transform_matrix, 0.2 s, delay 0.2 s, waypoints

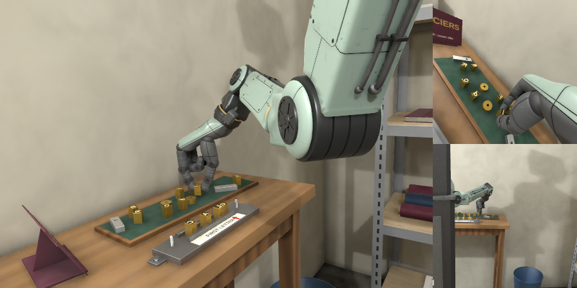R 494 -435 41, 3 0 -100, 100 1 4, 3, tips 19 40 148, 22 70 150, 8 53 84, -13 49 75. Base. Camera 153 254 285, 38 -91 -19, -93 -37 -6
matrix: -0.008 0.999 0.035 0.494 1.000 0.008 0.001 -0.435 0.001 0.035 -0.999 0.041; gripper: 0.003; thumb: 0.019 0.040 0.148; index: 0.022 0.070 0.150; middle: 0.008 0.053 0.084; ring: -0.013 0.049 0.075
base: 0.000 0.000 0.000

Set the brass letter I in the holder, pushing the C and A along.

matrix: -0.008 0.999 0.035 0.485 1.000 0.008 0.001 -0.406 0.000 0.035 -0.999 0.072; gripper: 0.001; thumb: 0.021 0.051 0.146; index: 0.023 0.059 0.146; middle: 0.008 0.053 0.077; ring: -0.013 0.050 0.070
